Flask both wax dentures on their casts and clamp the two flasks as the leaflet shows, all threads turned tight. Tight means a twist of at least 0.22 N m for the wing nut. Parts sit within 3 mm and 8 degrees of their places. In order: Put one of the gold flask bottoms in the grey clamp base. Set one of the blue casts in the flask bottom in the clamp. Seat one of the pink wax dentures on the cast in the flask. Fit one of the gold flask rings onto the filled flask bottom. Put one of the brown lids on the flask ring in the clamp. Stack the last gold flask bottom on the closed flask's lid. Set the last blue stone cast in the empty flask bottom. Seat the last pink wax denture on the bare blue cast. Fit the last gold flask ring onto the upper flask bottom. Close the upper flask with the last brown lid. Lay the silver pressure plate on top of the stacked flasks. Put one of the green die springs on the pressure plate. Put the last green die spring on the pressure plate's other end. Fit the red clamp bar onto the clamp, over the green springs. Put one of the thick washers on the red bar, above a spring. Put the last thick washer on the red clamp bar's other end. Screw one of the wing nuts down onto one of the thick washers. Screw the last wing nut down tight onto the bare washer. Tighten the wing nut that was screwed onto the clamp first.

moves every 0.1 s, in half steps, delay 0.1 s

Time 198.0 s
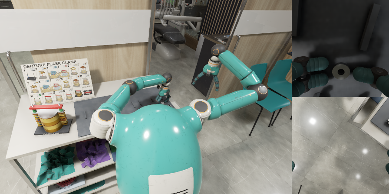C538 R609640469500600500412500548126t500425646i512574647m488574647e655614421 L548703494500600500583500556030t500524630i512477631m488477631e487641450

hold
Lt500495500i500505500m500505500
hold
Lt500495500i500505500m500505500
Lt500497500i500505500m500505500
Lt500498500i500505500m500505500
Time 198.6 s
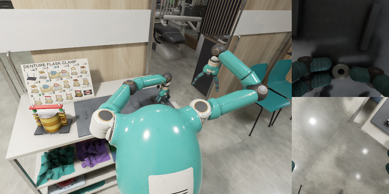C538 R609640469500600500412500548126t500425646i512574647m488574647e655614421 L548703494500600500583500556021t500520630i512482631m488482631e487641450

Lt500497500i500505500m500505500
Lt500496500i500505500m500506500
Lt500501500i500505500m500500499
Lt500500499i500501499m500502498
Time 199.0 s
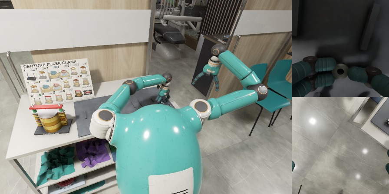C538 R609640469500600500412500548126t500425646i512574647m488574647e655614421 L548703494500600500583500556014t500517630i512487631m488486632e487641450

Lt500498498i500502498m500503498
hold
Li500501499
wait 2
L500488500
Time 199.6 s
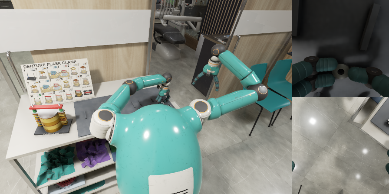C538 R609640469500600500412500548126t500425646i512574647m488574647e655614421 L548703494500600500583500556014t500518630i512488631m488486631e487641451

L498472500
L490448496500498502500
L474432489500494502500
L443436474500488500500
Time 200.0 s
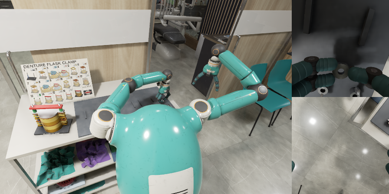C538 R609640469500600500412500548126t500425646i512574647m488574647e655614421 L546694493499600500582501557014t500518630i512488630m488486631e486638451

L412450461500482498500t500497499
L396462454498480500500
L392466452498478500500i500502499
L392468450498476500500
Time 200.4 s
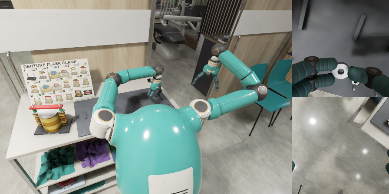C538 R609640469500600500412500548126t500425646i512574647m488574647e655614421 L527683485500600501574499567014t500518630i512488630m488486631e463632453

L392468450496476500500
L392466452498478500500
L392466450498478500500
L392466450496478502500
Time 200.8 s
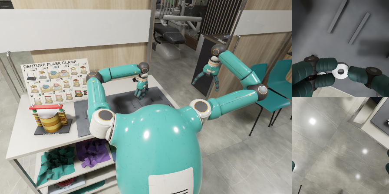C538 R609640469500600500412500548126t500425646i512574647m488574647e655614421 L503676474501600501561499579014t500518630i512488630m488486631e438629448

L392468452496476502500
L392468452498476500500
L392466452498478500500
L390466450498478500500
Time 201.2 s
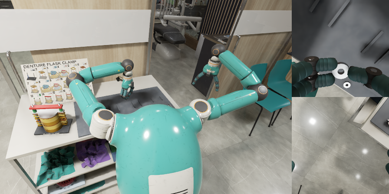C538 R609640469500600500412500548126t500425646i512574647m488574647e655614421 L480668463500600501546499589014t500518630i512488630m488486631e416626435

L390466452498478502500
L392468452498478502500e432474397
L394466452498478500500
L392466452498476500500
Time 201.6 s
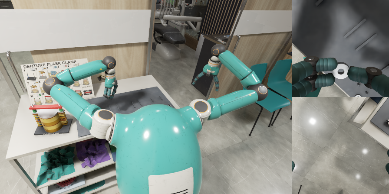C538 R609640469500600500412500548126t500425646i512574647m488574647e655614421 L456661452500600501531500595014t500518630i512488630m488486631e398621414

L392466452498478500500
L392466452500478500500
L392468452500478502500
L392472450498478502500
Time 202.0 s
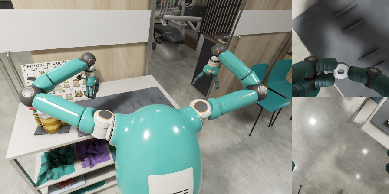C538 R609640469500600500412500548126t500425646i512574647m488574647e655614421 L432653441500600501514499599014t500518630i512488630m488486631e389616387

L392476452498476500500
L390482450500476500500
L392488450500478502500
L402490456500480502500e516490435
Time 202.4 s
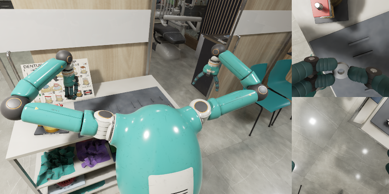C538 R609640469500600500412500548126t500425646i512574647m488574647e655614421 L407648430500600500496500600014t500518630i512488630m488486631e390611363

L417494463500482502500
L441496474500488502500
L463498483498492502500
L484498493
